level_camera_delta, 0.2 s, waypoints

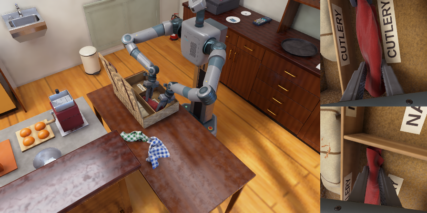R -118 1373 1428, -20 92 -35, 76 37 54, 22. L -25 1371 1307, -42 91 -4, 76 37 53, 32. Base. Camera 1403, -1 71 70, 100 1 0

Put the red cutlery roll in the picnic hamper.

R502500502500500500510 L504498502501500500510 B500500500
